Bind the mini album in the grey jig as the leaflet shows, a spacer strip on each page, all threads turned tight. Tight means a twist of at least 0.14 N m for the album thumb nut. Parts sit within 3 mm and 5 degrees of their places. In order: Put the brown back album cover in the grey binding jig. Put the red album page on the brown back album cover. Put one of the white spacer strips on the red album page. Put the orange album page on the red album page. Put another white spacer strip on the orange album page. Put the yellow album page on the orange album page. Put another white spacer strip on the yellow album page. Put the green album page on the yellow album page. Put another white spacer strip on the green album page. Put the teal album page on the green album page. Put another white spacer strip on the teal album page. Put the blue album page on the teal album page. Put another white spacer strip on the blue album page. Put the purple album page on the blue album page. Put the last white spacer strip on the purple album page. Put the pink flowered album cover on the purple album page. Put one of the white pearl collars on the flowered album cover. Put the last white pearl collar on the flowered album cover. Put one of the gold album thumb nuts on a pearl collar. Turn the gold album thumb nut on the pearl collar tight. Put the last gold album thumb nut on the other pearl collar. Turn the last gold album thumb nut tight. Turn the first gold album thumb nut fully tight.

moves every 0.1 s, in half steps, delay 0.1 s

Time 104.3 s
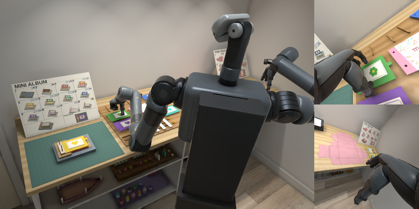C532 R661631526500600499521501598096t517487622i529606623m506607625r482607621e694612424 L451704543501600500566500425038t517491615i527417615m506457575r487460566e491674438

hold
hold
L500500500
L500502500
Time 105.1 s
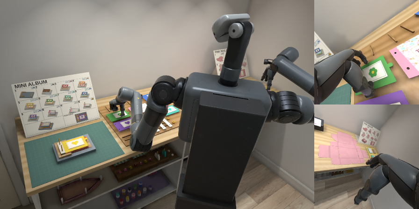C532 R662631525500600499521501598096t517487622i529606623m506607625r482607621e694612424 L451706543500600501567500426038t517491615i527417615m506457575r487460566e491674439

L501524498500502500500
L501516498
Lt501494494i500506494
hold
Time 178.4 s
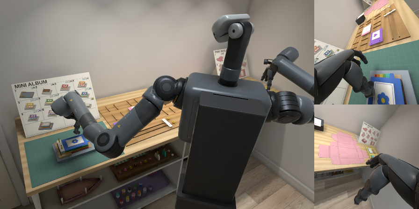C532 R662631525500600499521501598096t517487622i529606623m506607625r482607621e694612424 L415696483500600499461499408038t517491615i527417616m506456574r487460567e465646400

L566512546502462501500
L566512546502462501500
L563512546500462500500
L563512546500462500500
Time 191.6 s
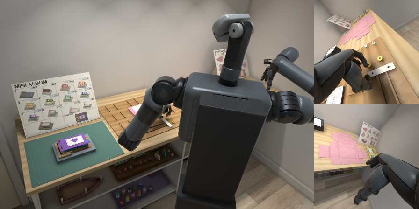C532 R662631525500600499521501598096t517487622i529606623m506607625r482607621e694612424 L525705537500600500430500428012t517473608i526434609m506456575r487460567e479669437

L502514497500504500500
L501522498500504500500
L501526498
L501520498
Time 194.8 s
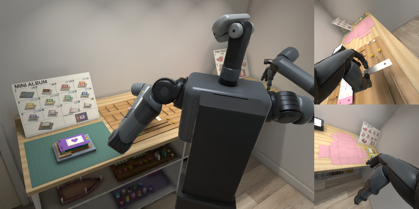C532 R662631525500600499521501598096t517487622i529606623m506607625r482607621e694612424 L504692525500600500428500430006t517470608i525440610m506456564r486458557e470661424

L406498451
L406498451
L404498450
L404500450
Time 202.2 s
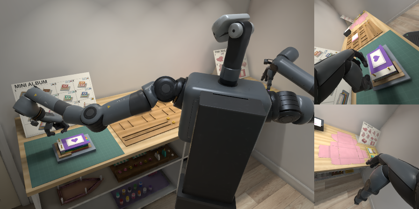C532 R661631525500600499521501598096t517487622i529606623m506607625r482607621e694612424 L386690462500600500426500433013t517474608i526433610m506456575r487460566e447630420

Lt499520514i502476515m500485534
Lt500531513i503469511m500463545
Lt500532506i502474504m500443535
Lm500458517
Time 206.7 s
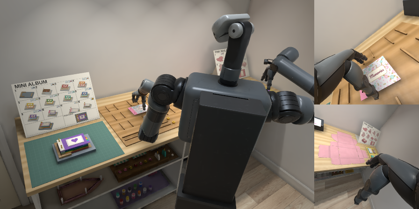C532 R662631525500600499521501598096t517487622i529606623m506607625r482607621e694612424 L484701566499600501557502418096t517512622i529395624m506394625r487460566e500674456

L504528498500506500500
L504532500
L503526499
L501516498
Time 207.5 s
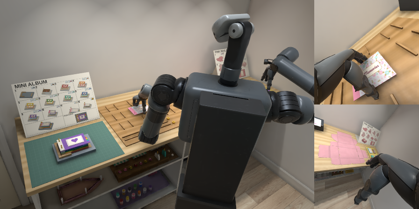C532 R662631525500600499521501598096t517487622i529606623m506607625r482607621e694612424 L485708565499600501554502416096t517512622i529395624m506394625r487460566e500674454

Lm500504500
Lt500496501i500502501
Lt500493502i500506501m500502500r500500498
Lt500492502i499507501m500503500r500500497
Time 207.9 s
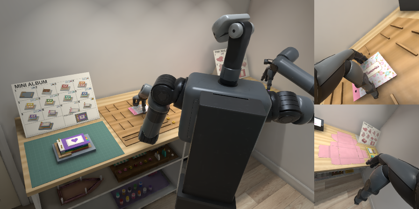C532 R662631525500600499521501598096t517487622i529606623m506607625r482607621e694612424 L485708565499600501554502416095t517510623i529398625m506398625r487460566e500674454

hold
Lm500503500r500500497
Lt501494502m500502501r500500497
L500504500t501496502i500504501m500501501
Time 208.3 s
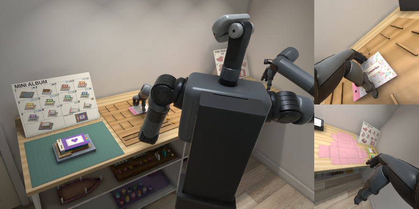C532 R662631525500600499521501598096t517487622i529606623m506607625r482607621e694612424 L485708565499600501554502416093t516509623i528400625m506399624r487460563e500674454

Lt501495502r500499498
Lt500492502i500505501m500502500r500499498
Lr500499498
Lt500492502m500503500r500499498
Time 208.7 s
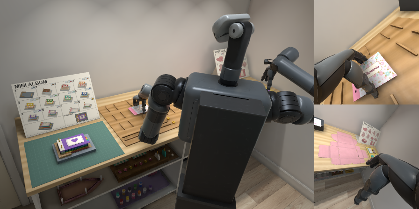C532 R662631525500600499521501598096t517487622i529606623m506607625r482607621e694612424 L485708565499600501554502416093t517509623i528400625m506399625r487459560e500674454

Lr500499498
Lt501492502r500499498
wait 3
L500500500
L500498500
hold
L499496502
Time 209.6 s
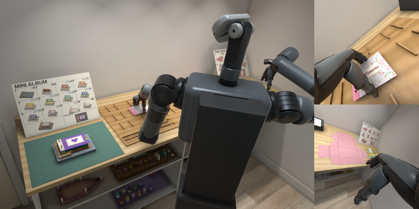C532 R662631525500600499521501598096t517487622i529606623m506607625r482607621e694612424 L485708565499600501554501416093t517508623i528400625m506399625r486458557e500674454

L500494500
L500490500
L498490499
L497482498
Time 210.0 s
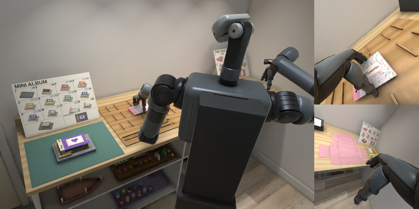C532 R662631525500600499521501598096t517487622i529606623m506607625r482607621e694612424 L485707565499600501554502416093t517509623i528400625m506399625r486458557e500674454

L495474492
L488462481
L479452466500502500500
L467446447
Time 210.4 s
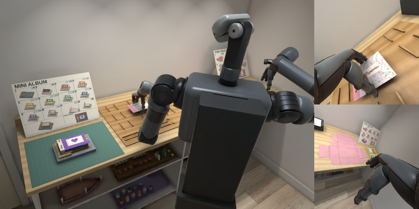C532 R662631526500600499521501598096t517487622i529606623m506607625r482607621e694612424 L483700562499600501554502416093t517509623i528400625m506399625r486458557e499674453

L455448429
L446464419e475500435
L444480413e477498424
L442490412e483494418
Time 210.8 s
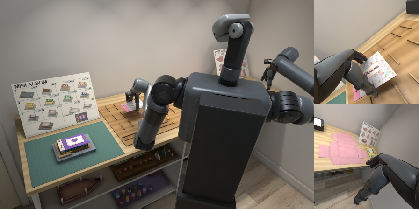C532 R662631525500600499521501598096t517487622i529606623m506607625r482607621e694612424 L473692547499600502554502416093t517509623i528400625m506399625r486458557e495675443

L442496412e487492419
L439498412
L437498416500502500500
L431498422
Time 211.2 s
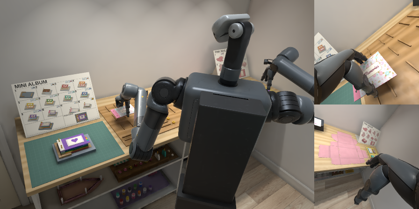C532 R662631525500600499521501598096t517487622i529606623m506607625r482607621e694612424 L460691527500600501554502416093t517509623i528400625m506399625r486458557e492673425

L427498424499500502500
L423498426
L424498429
L423498426
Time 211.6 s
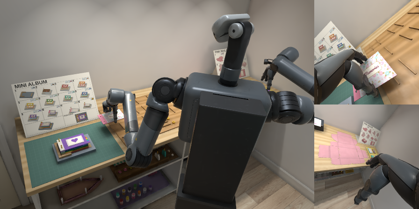C532 R662631525500600499521501598096t517487622i529606623m506607625r482607621e694612424 L444691510499600501553502415093t517509623i528400625m506399625r486458557e491668411

L423498426
L424498429
L424498429
L424498429
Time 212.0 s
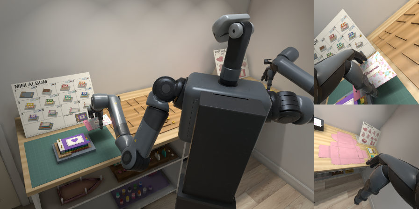C532 R662631525500600499521501598096t517487622i529606623m506607625r482607621e694612424 L427691494499600501553501415093t517509623i528400625m506399625r486458557e488662401

L422498428500502500500t500493501i500506501
L424498429
L426496430
L435498438
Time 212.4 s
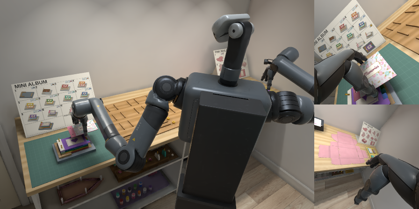C532 R662631525500600499521501598096t517487622i529606623m506607625r482607621e694612424 L408691476500600501553501415093t516509623i528400624m506399625r486458557e483654393

L448498451501500503500
L461498464
L474500477
L489500488
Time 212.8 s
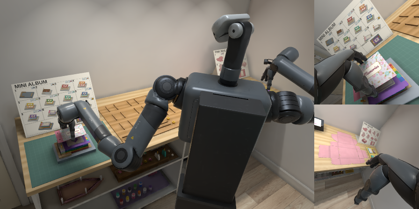C532 R661631525500600499521501598096t517487622i529606623m506607625r482607621e694612424 L400691468499600501553502415093t516509623i528400624m506399625r486458557e481651391

hold
L500500500
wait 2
L507504497499500502500
L513508491498498503500
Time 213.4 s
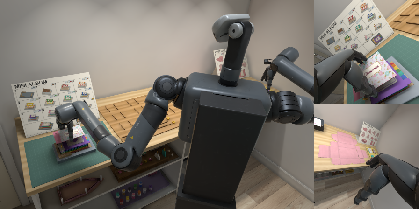C532 R662631525500600499521501598096t517487622i529606623m506607625r482607621e694612424 L399691467499600501553502415093t516509623i528400624m506399625r486458557e481651391

L518512486497498505500
L524514484498498503500
L516512489
L506510494
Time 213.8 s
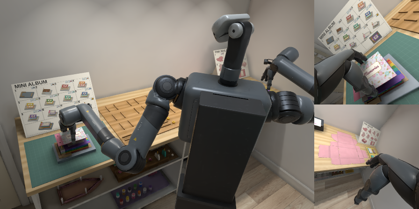C532 R662631525500600499521501598096t517487622i529606623m506607625r482607621e694612424 L402693465496600500554502416093t516509623i528400624m506400625r486458557e486652388

L499508497500500500500
L496506500
Lt501492502m499502500
L502502501
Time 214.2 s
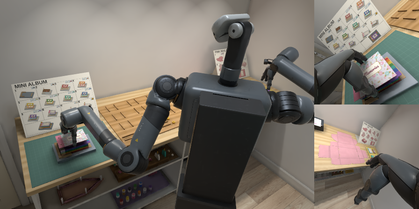C532 R661631525500600499521501598096t517487622i529606623m506607625r482607621e694612424 L403695464495600500554502416093t516509623i528400624m506400625r486458557e487652388

hold
L503500499
L502500501
L499502502
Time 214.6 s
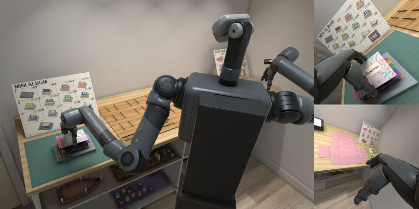C532 R662631525500600499521501598096t517487622i529606623m506607625r482607621e694612424 L403695464495600500554502416093t517509623i528400624m506399625r486458557e487653388

L497506501
L498506499
L501504498
hold
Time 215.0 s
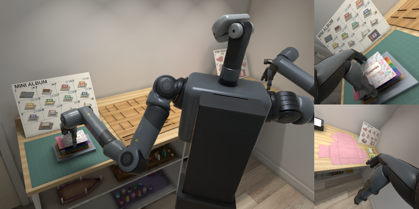C532 R662631525500600499521501598096t517487622i529606623m506607625r482607621e694612424 L403697464496600500554502416093t517509623i528400624m506399625r486458557e487653389

L500500500
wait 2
L500506500
L500514500
L500514500
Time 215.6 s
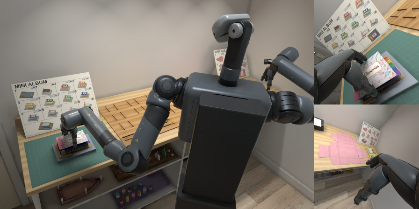C532 R662631525500600499521501598096t517487622i529606623m506607625r482607621e694612424 L403698464496600500554502416093t517509623i528400624m506399625r486458557e487653389

L500510500t501495502i500504501m499502500
L500506500t500498500i500501500m500501500
Lt500501500i500499500m500499500
Li500498500m500498500
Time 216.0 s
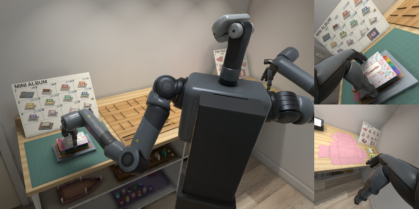C532 R662631525500600499521501598096t517487622i529606623m506607625r482607621e694612424 L403700464496600500554502416094t517510623i528400624m506399625r486458557e488654389

Lt500501500i500498500m500497500
Lt500502499i500498500m500497500
Lt500504499i500496499m500495500r500501501
Lt500502499m500497500r500501505
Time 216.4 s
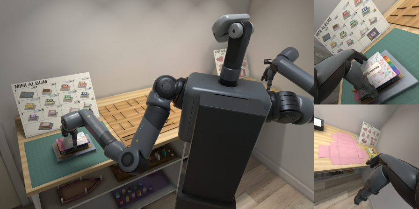C532 R662631525500600499521501598096t517487622i529606623m506607625r482607621e694612424 L403700464495600500554502416096t517512622i529396624m506395625r487458557e488654389

Lr500502506
Lt500499501r500502506
Lr500501505
hold
